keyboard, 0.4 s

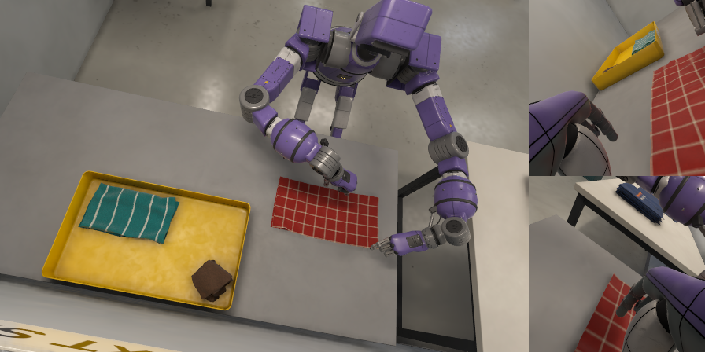R 375 993 360, 0 100 0, 99 0 -17, 40, tips 15 9 124, 15 85 125, 6 43 74, -10 40 66. L 515 1002 158, -26 96 -7, 94 27 21, 40, tips 15 -9 124, 15 -85 126, 6 -43 74, -10 -40 66. Base. Camera 1882, 11 93 36, 99 -12 0

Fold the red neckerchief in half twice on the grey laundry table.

R> x1 L> a96 r8 w37 i1 e14 l10
